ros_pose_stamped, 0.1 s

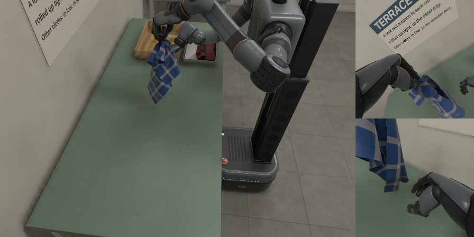R 521 67 144, -3 43 -90, 96 25 9, 34, tips 17 22 124, 26 72 124, 6 72 124, -13 40 66. L 529 209 416, 21 -9 -97, -98 0 -22, 0, tips 17 -37 125, 24 -51 125, 6 -49 126, -14 -43 56. Base. Camera 391 1151 963, 5 -68 -73, -100 -8 1
right_pose: {position: {x: 0.5207, y: 0.0672, z: 0.1435}, orientation: {x: -0.590, y: -0.777, z: -0.166, w: 0.145}}
right_gripper: {position: 0.0338}
right_thumb: {thumb_x: 0.0167, thumb_y: 0.0217, thumb_z: 0.1236}
right_index: {index_x: 0.0258, index_y: 0.0721, index_z: 0.1245}
right_middle: {middle_x: 0.0056, middle_y: 0.0718, middle_z: 0.1245}
right_ring: {ring_x: -0.0131, ring_y: 0.0398, ring_z: 0.0662}
left_pose: {position: {x: 0.5289, y: 0.2089, z: 0.4163}, orientation: {x: -0.698, y: 0.707, z: -0.107, w: 0.046}}
left_gripper: {position: 0.0000}
left_thumb: {thumb_x: 0.0165, thumb_y: -0.0370, thumb_z: 0.1249}
left_index: {index_x: 0.0238, index_y: -0.0508, index_z: 0.1250}
left_middle: {middle_x: 0.0056, middle_y: -0.0490, middle_z: 0.1255}
left_ring: {ring_x: -0.0135, ring_y: -0.0427, ring_z: 0.0562}
base: {forward: 0.0000, left: 0.0000, turn_left: 0.000}

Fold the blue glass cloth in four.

right_pose: {position: {x: 0.5207, y: 0.0673, z: 0.1435}, orientation: {x: -0.590, y: -0.777, z: -0.166, w: 0.145}}
right_gripper: {position: 0.0341}
right_thumb: {thumb_x: 0.0167, thumb_y: 0.0215, thumb_z: 0.1236}
right_index: {index_x: 0.0257, index_y: 0.0725, index_z: 0.1244}
right_middle: {middle_x: 0.0056, middle_y: 0.0719, middle_z: 0.1244}
right_ring: {ring_x: -0.0134, ring_y: 0.0397, ring_z: 0.0657}
left_pose: {position: {x: 0.5289, y: 0.2088, z: 0.4164}, orientation: {x: -0.698, y: 0.707, z: -0.107, w: 0.046}}
left_gripper: {position: 0.0005}
left_thumb: {thumb_x: 0.0192, thumb_y: -0.0609, thumb_z: 0.1160}
left_index: {index_x: 0.0227, index_y: -0.0376, index_z: 0.1195}
left_middle: {middle_x: 0.0056, middle_y: -0.0383, middle_z: 0.1195}
left_ring: {ring_x: -0.0134, ring_y: -0.0423, ring_z: 0.0568}
